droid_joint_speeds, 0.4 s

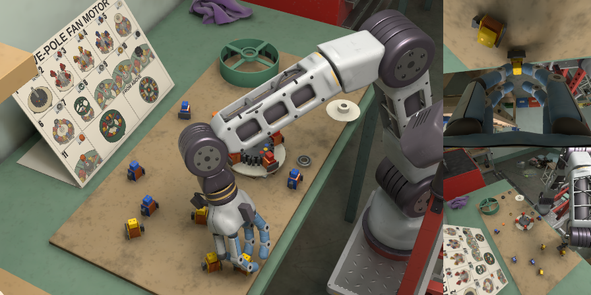R joints -51 14 99 21 81 143, 525 405 66, -41 5 -91, -12 -99 0, 12, tips 18 -14 147, 18 15 147, -18 17 146, -18 -14 146. Torso joints 138. Base. Camera 240 1013 1005, 35 -63 -70, -88 -48 -1

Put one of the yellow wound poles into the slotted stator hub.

[0.00, 0.00, -0.01, 0.00, 0.01, 0.00, 0.93, 0.000, 0.000, -0.001, 0.000, 0.001, -0.001, 0.000, -0.008, 0.000, 0.000, 0.003, 0.000, 0.000, 0.000, 0.000, 0.000]
